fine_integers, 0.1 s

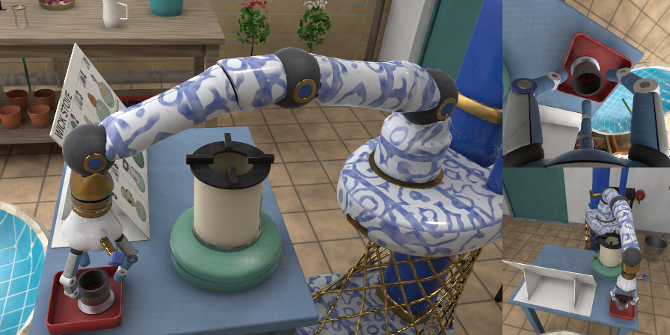R 723 -96 792, 9 -2 -100, 89 -45 9, 65, tips 0 -40 146, 36 21 147, -34 20 146. Base. Camera 849 486 1424, -49 -65 -58, -83 56 7
72273,-9626,79175,26176,16128,1050,6464,0,-4047,14649,3591,2070,14672,-3355,1994,14622,0,0,0

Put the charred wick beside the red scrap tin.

71444,-9507,83143,26186,16133,1032,7930,0,-4745,14640,4198,2360,14666,-4164,2399,14616,12,11,0
